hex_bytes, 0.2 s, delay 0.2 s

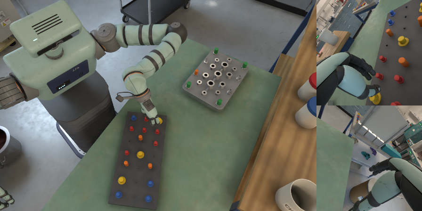R -375 573 114, 0 100 0, 51 0 -86, 81, tips 13 -10 103, 18 89 104, 3 90 105. L -25 820 415, 1 100 2, -67 0 75, 19, tips 12 -23 104, 20 -55 105, 5 -55 105. Base. Camera 908, 1 86 51, 100 -1 0

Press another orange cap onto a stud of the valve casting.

7FC8028028008008000008008008008008008008008008008F47B585B7FA810895C41800800800800800800800800800800800800
